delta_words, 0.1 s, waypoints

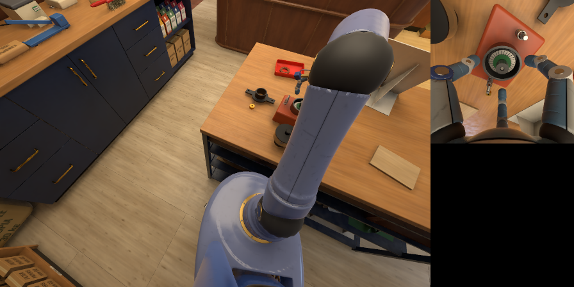R 378 490 468, 0 100 0, 52 0 86, 84, tips 0 -50 146, 43 25 147, -42 25 146. Base. Head 8 62. Camera 627, 0 88 47, 100 0 0

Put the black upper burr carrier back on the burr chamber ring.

R left 8 up 32 away 7 cw 1 open 10t500496500i505502500m495503500 B500500500 E499500
